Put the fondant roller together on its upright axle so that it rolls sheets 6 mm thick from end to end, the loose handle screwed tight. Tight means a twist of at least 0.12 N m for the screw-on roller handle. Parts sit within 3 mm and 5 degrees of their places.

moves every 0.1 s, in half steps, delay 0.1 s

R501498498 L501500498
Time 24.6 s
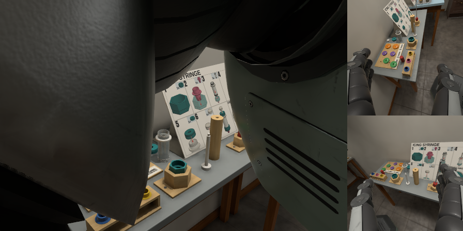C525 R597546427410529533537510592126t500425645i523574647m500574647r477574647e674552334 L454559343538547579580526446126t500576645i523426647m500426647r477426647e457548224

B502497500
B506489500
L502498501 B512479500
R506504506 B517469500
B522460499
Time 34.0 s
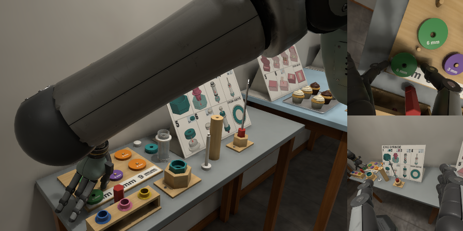C525 R644546484410529534538510592126t500425645i523574647m500574647r477574647e720552391 L447632404483598509545499589063t500540645i523398630m500460647r477398630e468541327

L501506496498500499500
hold
Lt500499500i500499499r500499499
L501504496t500495500
L501502496t500491500
Lt500499500m500502500
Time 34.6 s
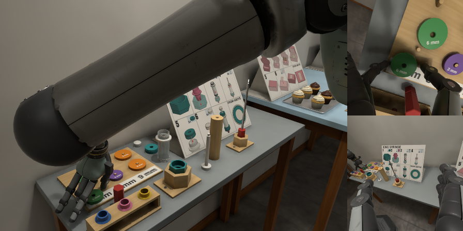C525 R644546484410529534538510592126t500425645i523574647m500574647r477574647e720552391 L447632404484598510545499589063t500540645i523399630m500460647r477399630e468541327

L499500496t500496499i500500499m500508499r500500499
L499498496t500493499i500503502m500514498r500503502
L501492496t500491499i500506505m500517498r500506505
L503482499i500506504r500506504
L501474498t500489499i500504503m500513498r500504503
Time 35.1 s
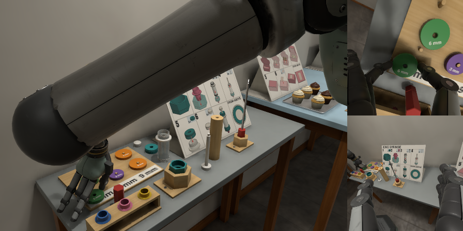C525 R644546484410529534538510592126t500425645i523574647m500574647r477574647e720552391 L447632404483598509545500589049t500534644i523405636m500468646r477405636e468541327

L501470498t500488498i500503502m500513498r500503502
L501472498
L501478498m500514497
L500486500i500499499m500515497r500499499
L501492498
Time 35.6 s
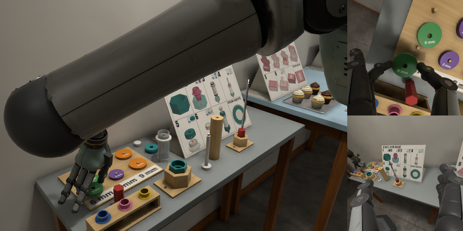C525 R644546484410529534538510592126t500425645i523574647m500574647r477574647e720552391 L447625404483598509545500589047t500532645i523413641m500468646r477413641e467538326

L501496498
hold
Lt500503501i500481485m500495502r500481485
Lm500491503
Lt500505502
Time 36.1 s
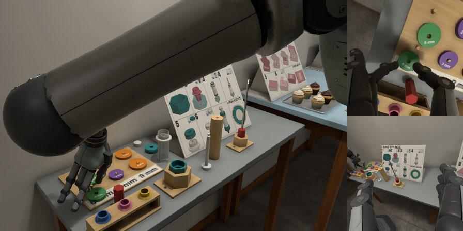C525 R644546484410529534538510592126t500425645i523574647m500574647r477574647e720552391 L447624404483598508545500589027t500524643i523412641m500480644r477412641e466537326

hold
Lt500502501m500498500r500496496
Lt500505500i500496496m500495500r500496496
Lt500508500m500492500
Lt500511500m500489500r500496496
Lm500492500
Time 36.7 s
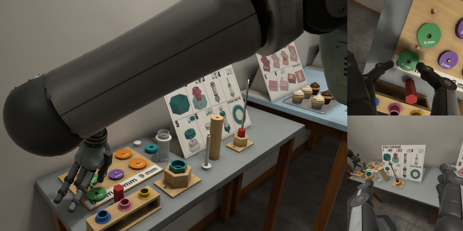C525 R644546484410529534538510592126t500425645i523574647m500574647r477574647e720552391 L447624404483598508545500589047t500533645i523401632m500469647r477401633e466538326

hold
hold
Lt500501500r500496496
L501498498
L501494498
L501492498
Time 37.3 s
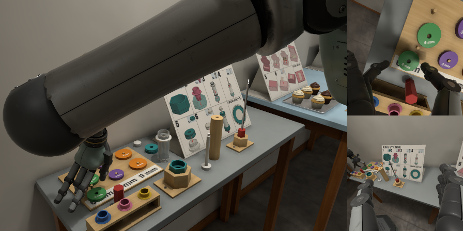C525 R644546484410529534538510592126t500425645i523574647m500574647r477574647e720552391 L447624404483598508545500589062t500541645i523401632m500461647r477402633e466538326

L501494498r500496496
hold
L501498498
hold
L501500498r500496496
L504508501
L506518506
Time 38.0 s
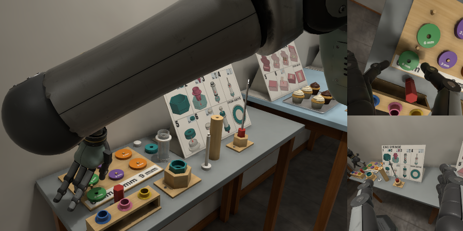C525 R644546484410529534538510592126t500425645i523574647m500574647r477574647e720552391 L447624404483598508545500589062t500541645i523401632m500461647r477402633e466537326

L508528509
L508534509501502503500r500496496
L506532506
L503524499500500500500
L501510498i500496496
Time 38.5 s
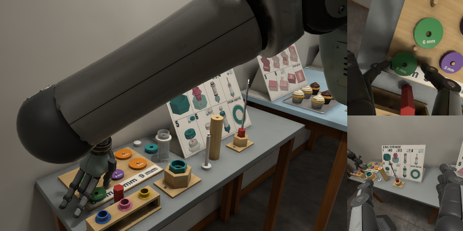C525 R644546484410529534538510592126t500425645i523574647m500574647r477574647e720552391 L448632406483598509546500589062t500541645i523401633m500461647r477403634e468541328

Lr500496497
hold
hold
Lt500498500i500496496m500502500r500496496
L501502498t500495500m500505500
Lt500492500m500509500
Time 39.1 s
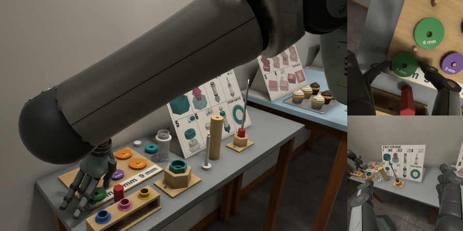C525 R644546484410529534538510592126t500425645i523574647m500574647r477574647e720552391 L448632406483598509546500589062t500541645i523402633m500461646r477400632e468542329

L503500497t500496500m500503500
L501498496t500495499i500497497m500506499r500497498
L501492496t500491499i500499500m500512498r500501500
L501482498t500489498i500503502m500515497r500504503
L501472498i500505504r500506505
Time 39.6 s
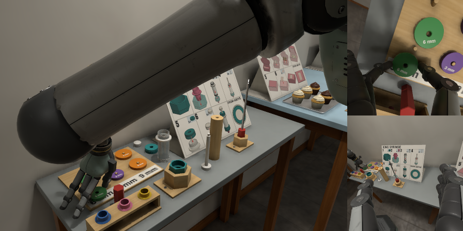C525 R644546484410529534538510592126t500425645i523574647m500574647r477574647e720552391 L449631406483598509546500589048t500534645i523402633m500468646r477402633e468542328

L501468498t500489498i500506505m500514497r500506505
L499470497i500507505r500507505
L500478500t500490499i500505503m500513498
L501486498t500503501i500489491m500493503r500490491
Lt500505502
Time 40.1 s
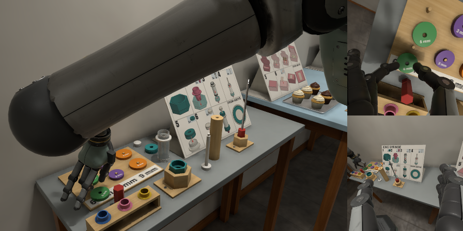C525 R644546484410529534538510592126t500425645i523574647m500574647r477574647e720552391 L448624406483598509546500589024t500524643i523411639m500482643r477410639e467539328

Li500490492
Li500496496
Lt500503500m500496500r500499499
Lt500506500i500499499m500494500
Lt500509500m500491500
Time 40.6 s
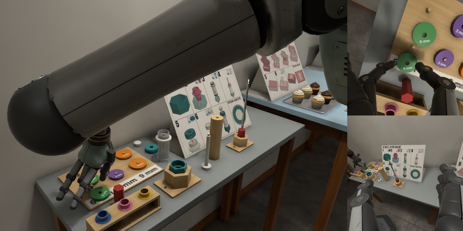C525 R644546484410529534538510592126t500425645i523574647m500574647r477574647e720552391 L448624406483598509546500589041t500530645i523398629m500471647r477398629e466538328

Lt500510500m500491500
Lm500493500r500500501
hold
Lr500499500
hold
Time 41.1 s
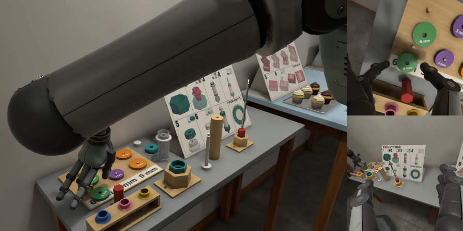C525 R644546484410529534538510592126t500425645i523574647m500574647r477574647e720552391 L448624406483598509546500589061t500540645i523397629m500461647r477397629e466538328

L501496498
hold
L500494500e494492505
hold
L501498498
hold
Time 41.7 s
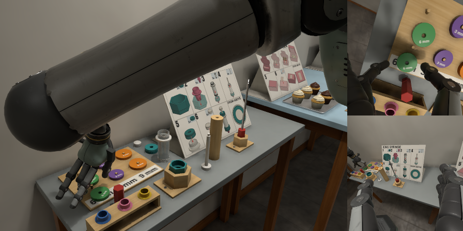C525 R644546484410529534538510592126t500425645i523574647m500574647r477574647e720552391 L448623406483598509546500589062t500541645i523397629m500461646r477398630e466537328

hold
L506508500
L510518501
L512530502500498500500
L510536501
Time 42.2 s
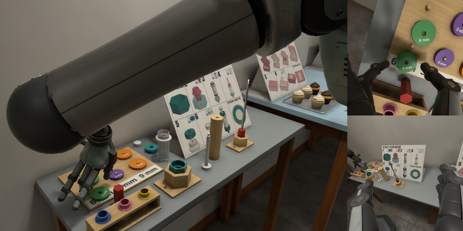C525 R644546484410529534538510592126t500425645i523574647m500574647r477574647e720552391 L450626406483598509546500589062t500541645i523397629m500461646r477398630e466538329

L508532500
L504522499
L501510498
hold
hold
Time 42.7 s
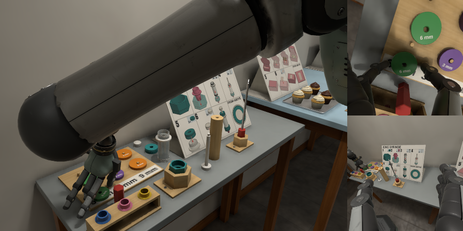C525 R644546484410529534538510592126t500425645i523574647m500574647r477574647e720552391 L451632407483598509545500589062t500541645i523397629m500461646r477398630e468541329

hold
Lt500498500m500502500
L501502498t500495500m500505500
Lt500491500m500509500
Lt500496500m500503500r500499499
L501498496t500495500i500502501m500506500r500500499
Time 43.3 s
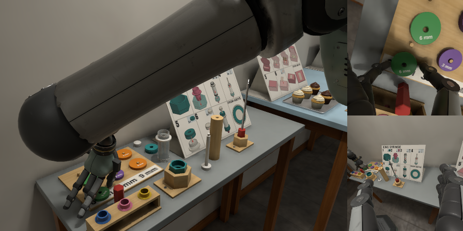C525 R644546484410529534538510592126t500425645i523574647m500574647r477574647e720552391 L451632407483598509545500589055t500537645i523397629m500465646r477398630e468541330

L499492496t500491498i500506505m500512498r500503502
L499482496t500489498i500506505m500516497r500506505
L499472497t500490498i500506505r500506505
L501470498t500489498i500506505m500514497r500505503
L503470499i500507505r500504502
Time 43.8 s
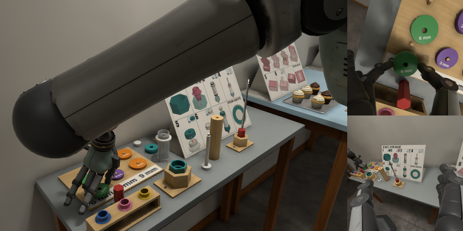C525 R644546484410529534538510592126t500425645i523574647m500574647r477574647e720552391 L451628406483598509545500589047t500534645i523404635m500469646r477407637e467540329

L502478501i500507504m500514497r500503502
L500486500i500507504r500507504
Li500507504e495490503
Li500507504r500505503
Li500507504r500504502
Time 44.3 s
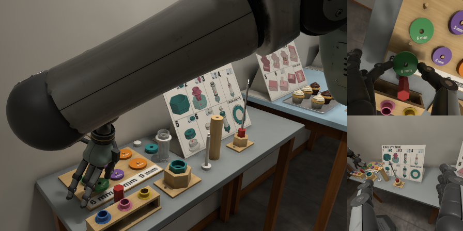C525 R644546484410529534538510592126t500425645i523574647m500574647r477574647e720552391 L451624407483598509545500589047t500534645i523414641m500469646r477415642e466537329

Li500506503
L501496498
L501488498r500502501
L503476499500502500500e491482501
L508456502500506500500e484466505
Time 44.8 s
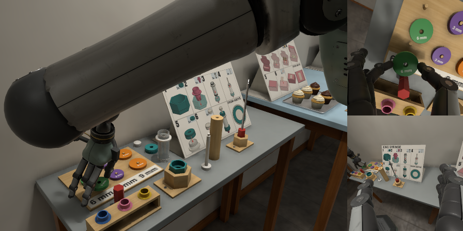C525 R644546484410529534538510592126t500425645i523574647m500574647r477574647e720552391 L451623407483598509545500589047t500534645i523422645m500469646r477419644e465536329

L514440509500512500500e478454510
L535434523500518500500e480456525
L556434536500524500500e484466537
L569442547500530500500e489478549
L578452552499532497500e492482560
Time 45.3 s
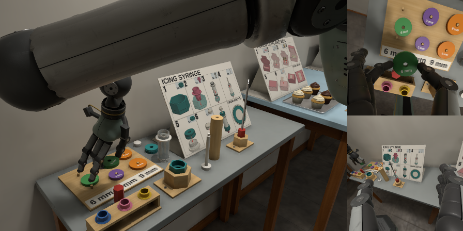C525 R644546484410529534538510592126t500425645i523574647m500574647r477574647e720552391 L460607413484598512559500581047t500534645i523422645m500469646r477420644e460526333

L582456553499532497500e493472571
L579456554500530500500e493462575
L578456552500530500500e496454579
L578456552500532500500e502456580
L578456552500532500500e510460583
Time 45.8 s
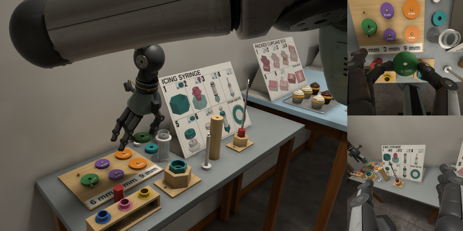C525 R644546484410529534538510592126t500425645i523574647m500574647r477574647e720552391 L482595428488598515580500560047t500534645i523422645m500469646r477420644e458517352

L578456552500532500500e514458582
L579456554501532498500e520448584
L578458554499530497500e524438583
L578456554500530500500e531430583
Re501500503 L578456552500532500500e538426579
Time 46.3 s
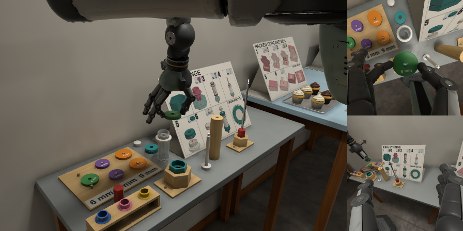C525 R644546484410529534538510592126t500425645i523574647m500574647r477574647e720552391 L503584444494598518594500534047t500534645i523422645m500469646r477420644e462503374

L580456552500532500500e546422575
L578456552501530498500e554418569
L576458551501530498500e559432565
L576456551500532500500e561442559
L578456554500532500500e566448556
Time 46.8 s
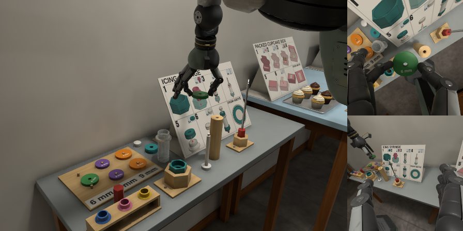C525 R644546484410529534538510592126t500425645i523574647m500574647r477574647e720552391 L523574457498598519600500508047t500534645i523422645m500469646r477420645e475483394

L578458554501530498500e566460552
L578462552501528498500
L574466550501526498500
L566480544500520500500
L558492537502514501500
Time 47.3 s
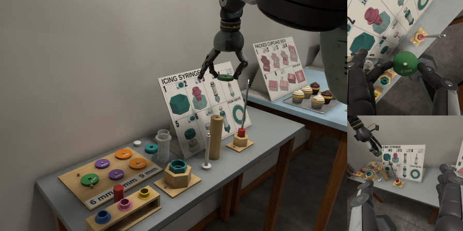C525 R644546484410529534538510592126t500425645i523574647m500574647r477574647e720552391 L545563472504598518598500481047t500534645i523422645m500469646r477420645e493473408

L540498525503508499500
L523500513
L509500505500502500500
hold
hold
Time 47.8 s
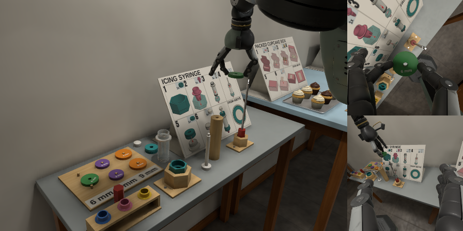C525 R644546484410529534538510592126t500425645i523574647m500574647r477574647e720552391 L554563479505598518596500473047t500534645i523422645m500469646r477420645e502473414

hold
hold
hold
L497498495
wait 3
L508498500
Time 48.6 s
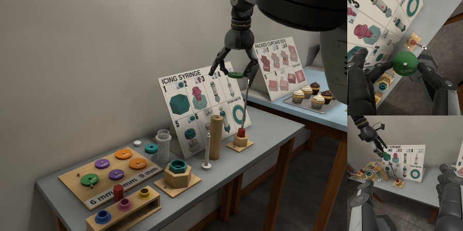C525 R644546484410529534538510592126t500425645i523574647m500574647r477574647e720552391 L554563479505598518596500473047t500534645i523422645m500469646r477420645e502473414

L519498506
L538500512
L549502517
L550504515
L538506512
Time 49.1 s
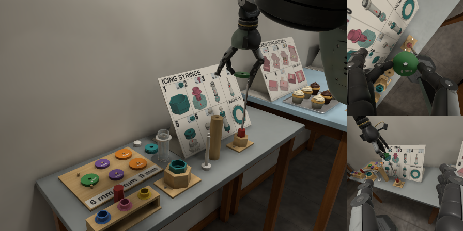C525 R644546484410529534538510592126t500425645i523574647m500574647r477574647e720552391 L560563481505598517596500473047t500534645i523422645m500469646r477420645e509474417

L522516505503500499500
L504526499
L497530497
L497528497
L499528496
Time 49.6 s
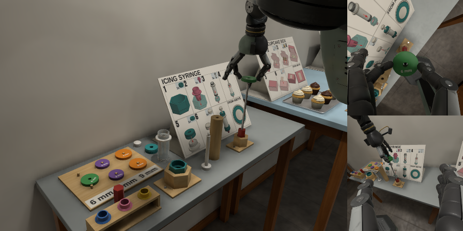C525 R644546484410529534538510592126t500425645i523574647m500574647r477574647e720552391 L567569484505598518596500473047t500534645i523422645m500469646r477420645e514477420

L501528496504500499500
L499526496516500497500
L496526492528500492500
L494524492535500490500
L497526491535500488500
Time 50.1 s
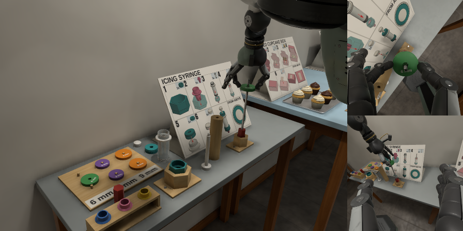C525 R644546484410529534538510592126t500425645i523574647m500574647r477574647e720552391 L567577484508596529596500473047t500534645i523422645m500469646r477420645e508483419

L499526491535500488500
L500528492537500489500
L502528494537500489500
L499528491535500490500
L499528491535502490500t500490498m500513497r500501500
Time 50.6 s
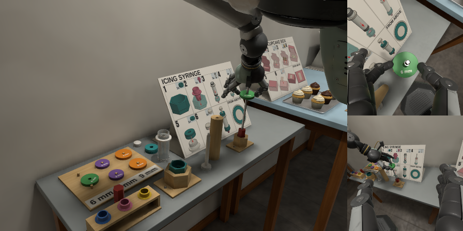C525 R644546484410529534538510592126t500425645i523574647m500574647r477574647e720552391 L567583484516582556596500473047t500534645i523422645m500469646r477420645e494493412

L498528493532500491500t500503502i500476484m500492503r500477485
L497520495519500493500r500480487
Li500483489r500482487
Li500493495
Lm500499500
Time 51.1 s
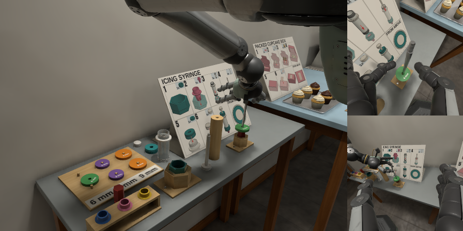C525 R644546484410529534538510592126t500425645i523574647m500574647r477574647e720552391 L567589483521565573596500473037t500528645i523400631m500473647r477401632e488503408

Lt500501500i500499499
hold
hold
Li500498498
hold
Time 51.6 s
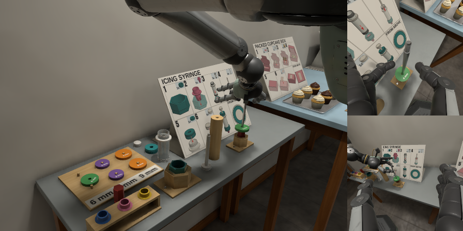C525 R644546484410529534538510592126t500425645i523574647m500574647r477574647e720552391 L567589483521565573596500473040t500530645i523399631m500472647r477398629e487503407

Lt500503500m500497500
Lt500507500m500493500
L499498497500502500500t500510500m500490500
L499498497500504500500t500509500m500491500
hold
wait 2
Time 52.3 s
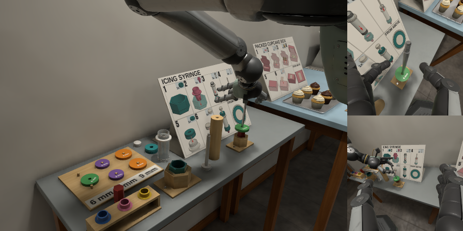C525 R644546484410529534538510592126t500425645i523574647m500574647r477574647e720552391 L567589483522565573596500471058t500539645i523399631m500462647r477398629e487502407

hold
L497494489500498500500
L494492479500494500500
L486486464500492500500
L476482449500490500500
L458478439500484500500
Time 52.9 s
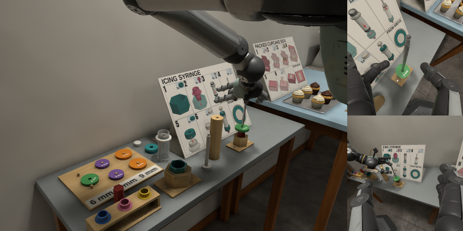C525 R644546484410529534538510592126t500425645i523574647m500574647r477574647e720552391 L566588479520565573597499475062t500540645i523399631m500461647r477398629e485502406

L442478436500478500500
L427482446497472501500
L416490459497468501500
L420500473497470501500
L431512479497472501500
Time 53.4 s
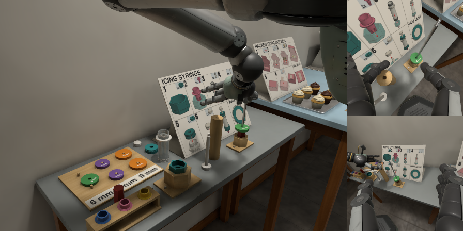C525 R644546484410529534538510592126t500425645i523574647m500574647r477574647e720552391 L549583465504566575600499496062t500540645i523399631m500461647r477398629e476500396

L452530485500478500500
L469542490500484500500
L485536495499490502500
L495524496
L501510496500498500500
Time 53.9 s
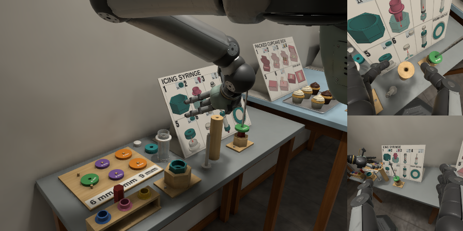C525 R644546484410529534538510592126t500425645i523574647m500574647r477574647e720552391 L538591462490567574599500514062t500540645i523399631m500461647r477398629e474505394

L499502496
hold
hold
L503508497
L508518496
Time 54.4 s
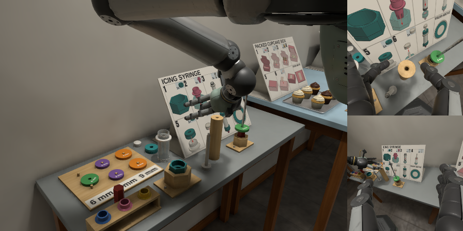C525 R644546484410529534538510592126t500425645i523574647m500574647r477574647e720552391 L538592462489567574599500515062t500540645i523399631m500461647r477398629e475506394

L508534496
L503542497
L499538496
L499524497
L499512497
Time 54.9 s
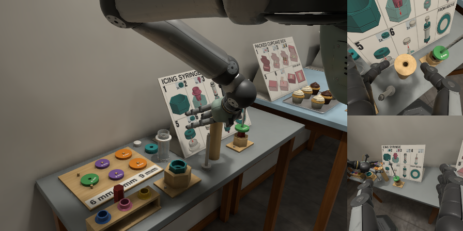C525 R644546484410529534538510592126t500425645i523574647m500574647r477574647e720552391 L539601461489567574599500515062t500540645i523399631m500461647r477398629e478508398

hold
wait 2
Lt500496500i500498498m500503500
Lt500493500m500507500
Lt500490500m500510500
Lt500489500i500498498m500511500
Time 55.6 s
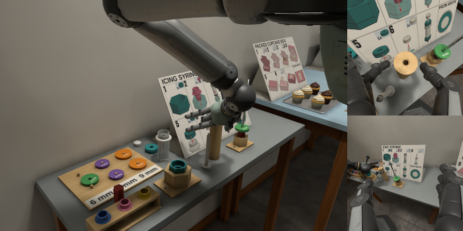C525 R644546484410529534538510592126t500425645i523574647m500574647r477574647e720552391 L539603461489567574599500515057t500538645i523399631m500463647r477398629e479508399

Lt500498500m500502500
Lt500493499i500499499m500510498r500502502
Lt500498500i500498498m500502500r500499500
Lt500495500m500504500
Lt500494498i500498498m500509498r500501501
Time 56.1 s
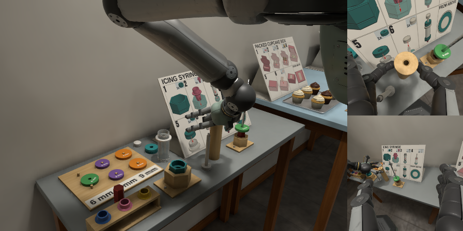C525 R644546484410529534538510592126t500425645i523574647m500574647r477574647e720552391 L539603461489567574599500515038t500529645i523400632m500474646r477398630e479508399

Lt500486496i500501501m500522493r500504503
Lt500479492i500504503m500532486r500506505
Li500506505m500531487r500507506
L499496497t500478493i500506505m500532487r500505504
L499492497i500507505r500504503
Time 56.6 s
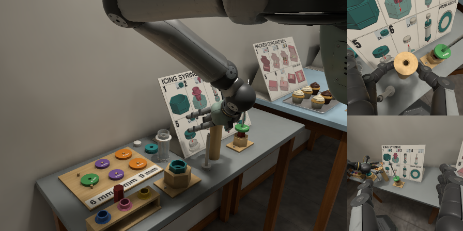C525 R644546484410529534538510592126t500425645i523574647m500574647r477574647e720552391 L539603461489567574599500515034t500527644i523404635m500475646r477406636e479508399

L499484497t500479493i500504503r500504502
L499474497i500503502r500503502
L499468497
L499468497r500505503
L499472497i500502501r500503502
